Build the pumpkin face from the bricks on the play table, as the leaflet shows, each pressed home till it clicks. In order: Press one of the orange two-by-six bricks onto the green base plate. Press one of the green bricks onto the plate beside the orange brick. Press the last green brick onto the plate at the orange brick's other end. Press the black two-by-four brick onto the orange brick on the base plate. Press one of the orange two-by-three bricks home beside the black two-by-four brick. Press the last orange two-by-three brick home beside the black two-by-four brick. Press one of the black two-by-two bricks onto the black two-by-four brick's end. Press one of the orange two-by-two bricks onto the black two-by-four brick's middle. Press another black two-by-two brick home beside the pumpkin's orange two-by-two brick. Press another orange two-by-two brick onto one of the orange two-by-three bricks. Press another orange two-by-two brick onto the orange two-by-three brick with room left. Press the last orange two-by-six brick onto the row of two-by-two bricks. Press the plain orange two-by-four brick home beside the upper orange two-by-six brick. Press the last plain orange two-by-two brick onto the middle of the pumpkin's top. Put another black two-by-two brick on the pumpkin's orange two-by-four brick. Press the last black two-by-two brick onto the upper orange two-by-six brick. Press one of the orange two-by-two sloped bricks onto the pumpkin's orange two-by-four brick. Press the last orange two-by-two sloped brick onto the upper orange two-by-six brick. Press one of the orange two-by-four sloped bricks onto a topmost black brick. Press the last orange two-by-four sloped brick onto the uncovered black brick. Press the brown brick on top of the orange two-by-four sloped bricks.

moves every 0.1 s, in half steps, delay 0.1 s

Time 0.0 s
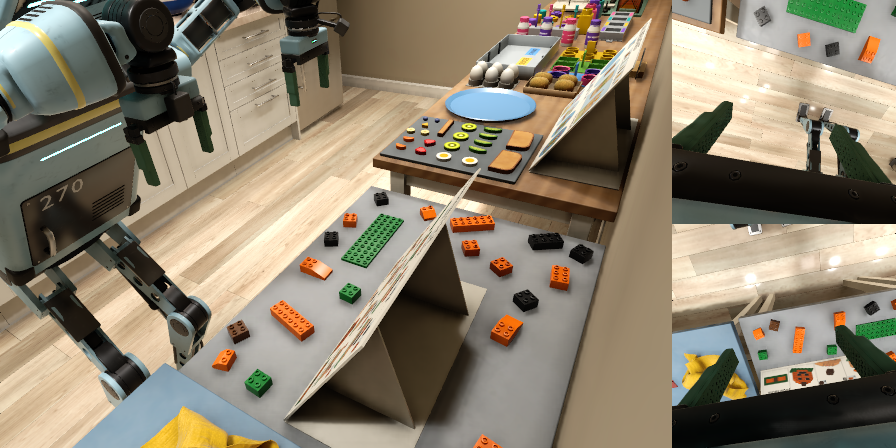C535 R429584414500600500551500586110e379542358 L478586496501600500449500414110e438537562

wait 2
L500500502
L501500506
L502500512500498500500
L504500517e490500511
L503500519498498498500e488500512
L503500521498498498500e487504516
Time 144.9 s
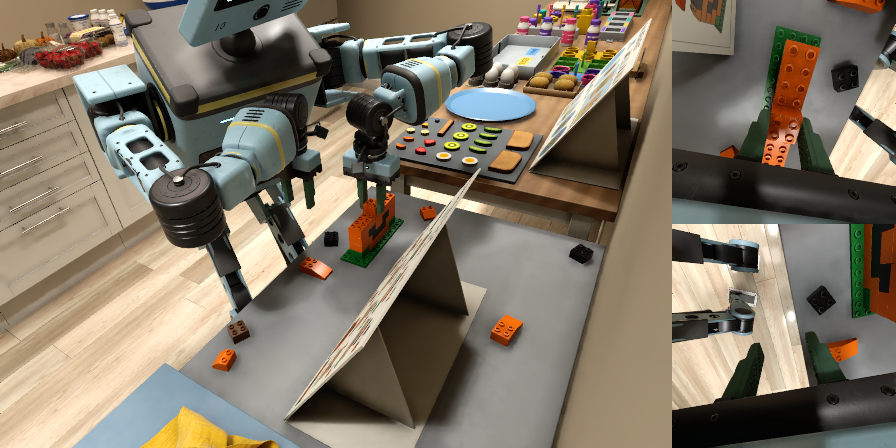C535 R468637463500600500584500446048e435591395 L509639458500600500416500554032e567572507

hold
hold
L502488500
L504466499
R510506498500492500500 L529448492500504500505e502468525
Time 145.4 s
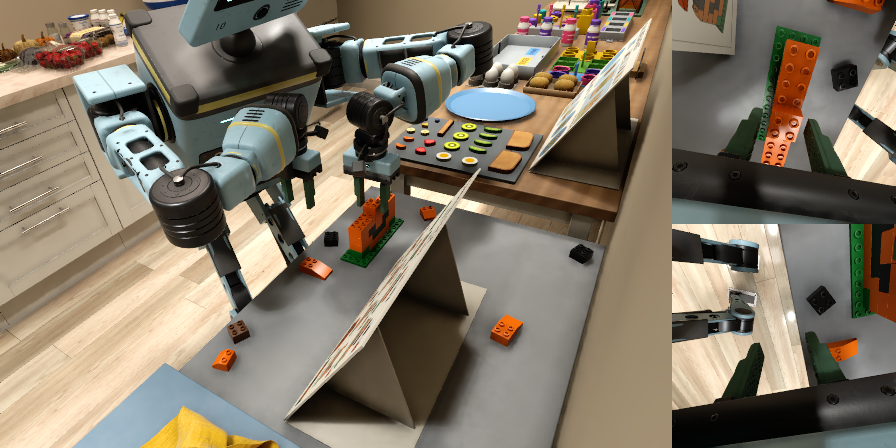C535 R468637463500600500584500446048e435591395 L509636458500600500416500554048e567571508

R530518490500476500500 L570440480500508500500
R551532484500454500500e503506505 L604444471500514500508
R566542480500432500500e509504509 L621454466500518500500
R562544481500434500500 L625466461500522500509
R543542486500458500500 L626474457500524500500
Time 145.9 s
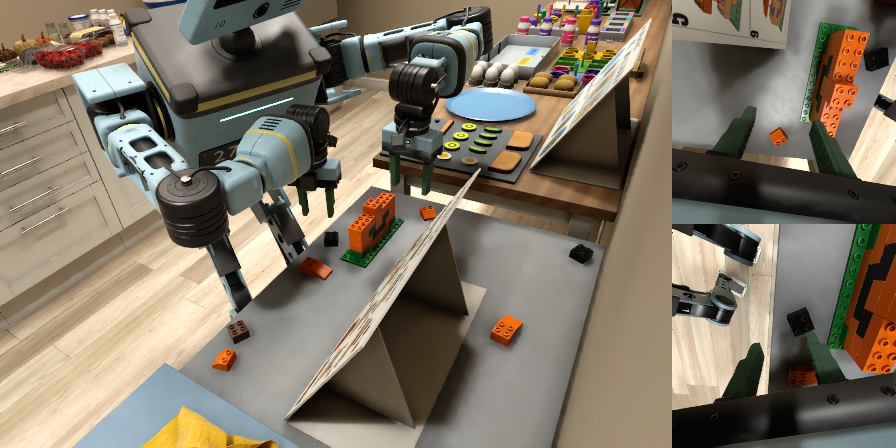C535 R479645460500600500598500481048e436592396 L532623452500600500422500563068e569566518

R523528493500480498500 L625484450500526498510
R509512497 L624496444500528498500e497506479
L625512450498530498510e496510471
L629528465498530498500e498516475
L630544481498528498510e501526482
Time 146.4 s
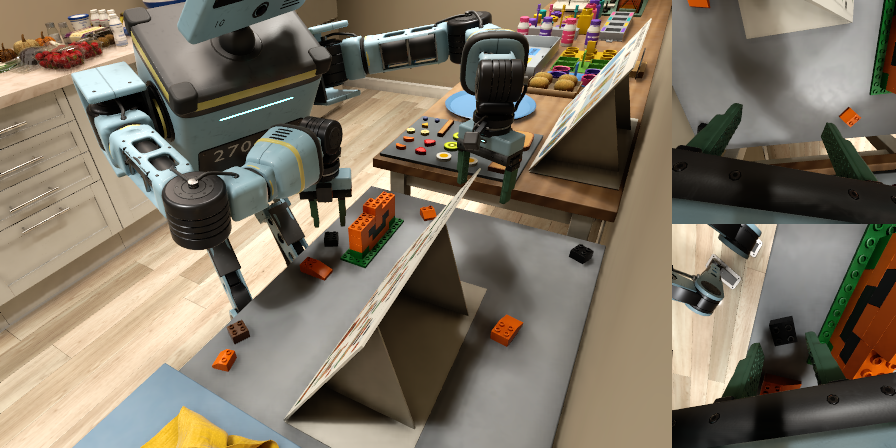C535 R483650458500600500600500495048e437594398 L565622439499600500441499580090e569568517

L628550493498526498500e499526480
R500500500 L627556501500526498507
L625560503500524498500
L613566503498520498503
L596570505498516498500
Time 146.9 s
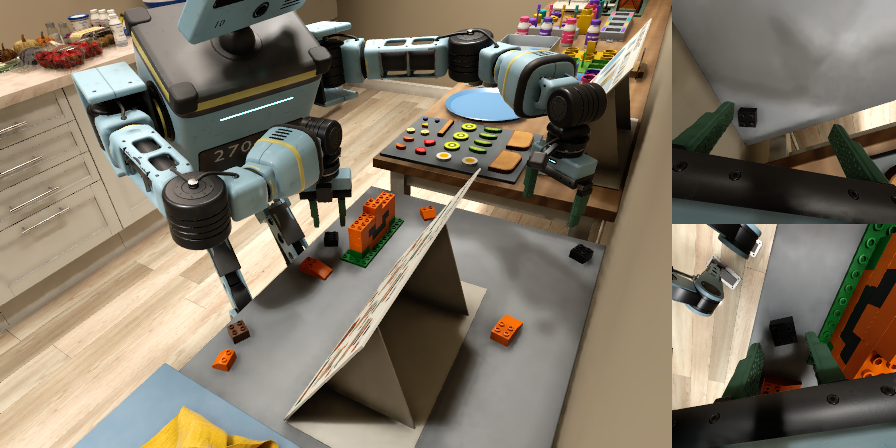C535 R483650459500600500600500495048e437594397 L599635439499600500460499592110e568576510

L568566504501512496500
L534556501
L510536498
L502516498498502498500
hold
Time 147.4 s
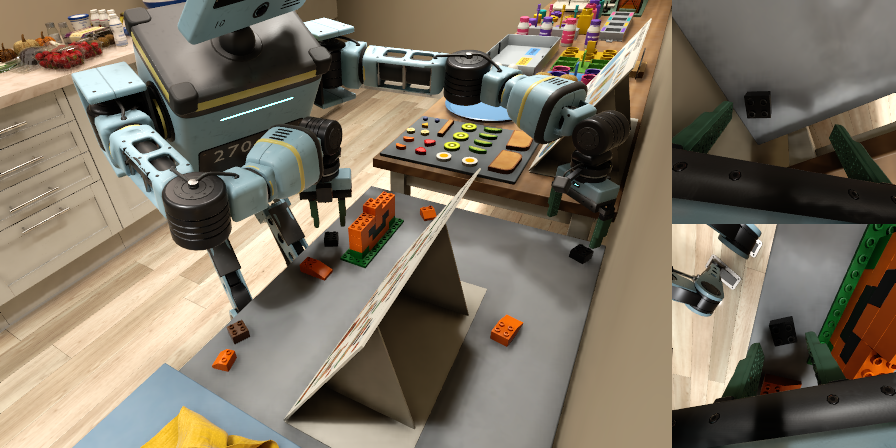C535 R483650459500600500600500495048e437594397 L611648440500600500467500595110e565585501

L500502498500500500500
hold
hold
hold
R500526498
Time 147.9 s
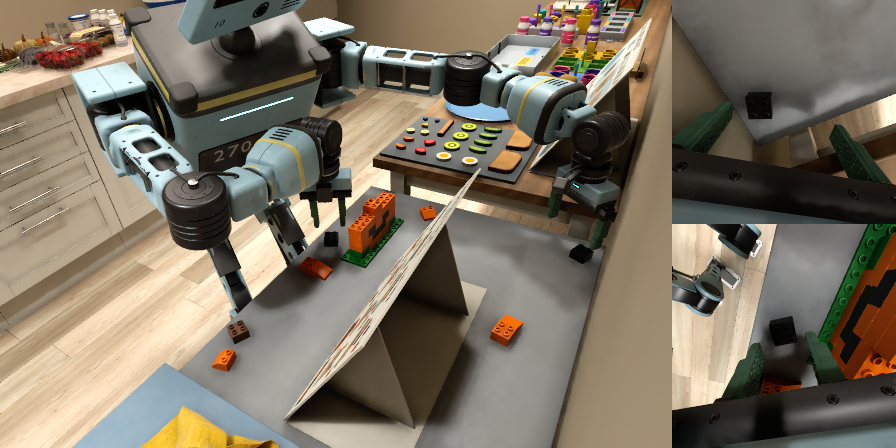C535 R483650459500600500600500495048e437594397 L611649439500600500467500595110e565585500

R499552496500502500500
R499558496
R499546496500502500460
R498528498500500500460
R498510500500500500460
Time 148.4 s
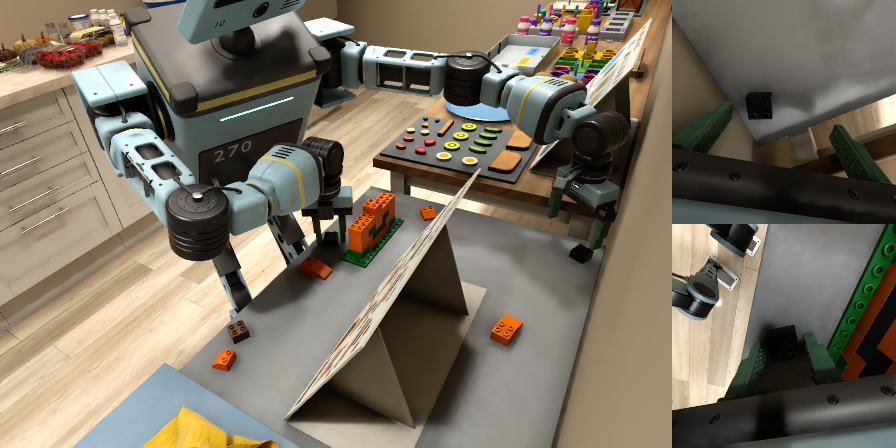C535 R483661458500600500600500494037e436600398 L611649439500600500467500595110e565585500

R500500500500500500469
R500498500
R502480500
R502456500500504500500
R502426498500518500500
